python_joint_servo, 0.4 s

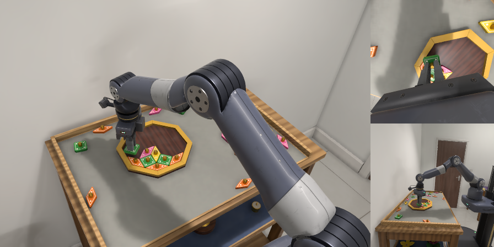R joints -14 63 49 0 67 -35, 653 144 67, 0 0 -100, 75 -66 0, 12. Torso joints 502. Base. Camera -41 414 831, 61 -41 -67, -53 -85 4
arm.servo_j([-0.239, 1.104, 0.863, -0.004, 1.177, -0.609])
arm.gripper.move(0.012)
torso.move(0.502)
base.move(0.000, 0.000, 0.000)

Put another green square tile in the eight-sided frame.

arm.servo_j([-0.221, 1.102, 0.877, -0.001, 1.165, -0.646])
arm.gripper.move(0.002)
